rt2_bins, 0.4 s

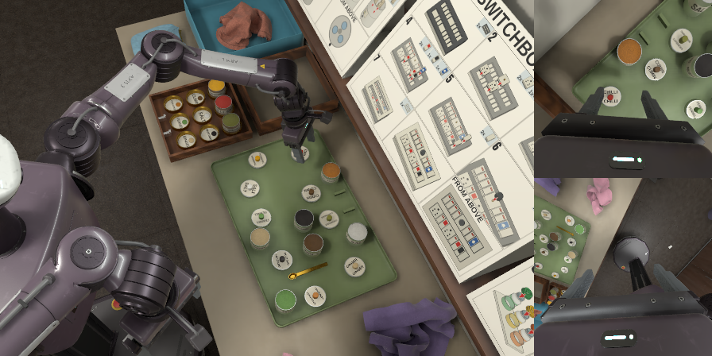R 335 -80 491, 0 0 -100, -48 -88 0, 110. L 532 529 95, 28 -9 -96, -29 -96 0, 68. Base. Camera 503 -262 1327, -5 48 -87, 99 12 1

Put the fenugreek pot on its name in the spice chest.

0 128 128 128 128 128 128 0 181 106 119 124 114 128 98 128 128 128
